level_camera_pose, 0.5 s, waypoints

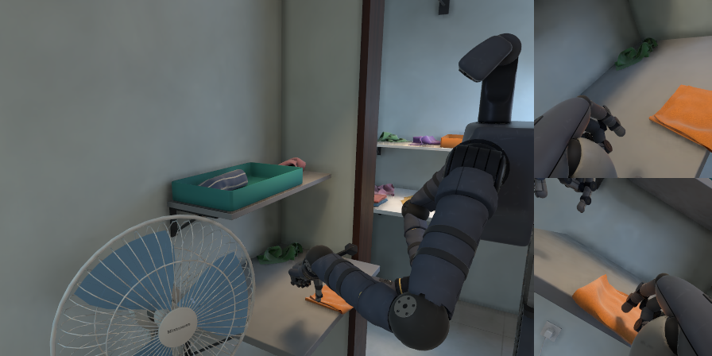R 285 651 1127, -58 80 14, -71 -58 40, 37, tips 15 11 124, 15 83 125, 6 43 74, -10 40 66, -22 39 60. L 128 547 1025, 15 95 28, 40 20 -90, 33, tips 15 -13 124, 15 -80 125, 6 -44 75, -10 -40 66, -21 -39 59. Base. Camera 1419, 0 21 98, 100 0 0
R571663532442580514429442540037t500500500i500500500m500500500r500500500l500500500 L532637506515595528540520410033t500500500i500500500m500500500r500500500l500500500 B500500500

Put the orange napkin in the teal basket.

R571664532430569519440429536039t501498500i500501500 Lm500500499
